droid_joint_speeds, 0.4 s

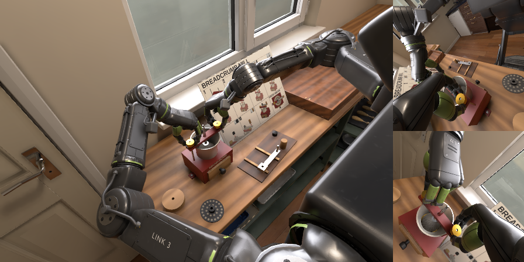R joints 92 35 -91 113 58 -73 65, 494 -60 177, 0 0 -100, 96 30 0, 21, tips 15 27 124, 23 64 125, 6 63 125, -10 42 57, -22 41 51. L joints 74 23 -60 73 104 -95 -67, 495 65 179, 0 -1 -100, 45 89 0, 20, tips 14 -29 124, 23 -65 125, 6 -63 125, -10 -43 56, -22 -42 51. Torso joints 427. Base. Camera 63 296 682, 62 -38 -69, -62 -77 -13

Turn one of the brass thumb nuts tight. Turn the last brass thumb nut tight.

[0.04, -0.19, -0.03, -0.02, -0.09, -0.44, 0.68, 0.93, 0.000, 0.000, 0.000, 0.000, 0.000, 0.000, 0.000, 0.002, -0.001, -0.002, 0.002, -0.002, -0.001, 0.003, -0.001, 0.11, -0.22, -0.06, -0.36, 0.05, -0.38, -0.63, 0.95, 0.000, 0.000, 0.000, 0.000, 0.000, 0.000, 0.000, 0.000, 0.000, 0.000, 0.000, 0.000, 0.000, 0.000, 0.000, -0.003, 0.000, 0.000, 0.000]
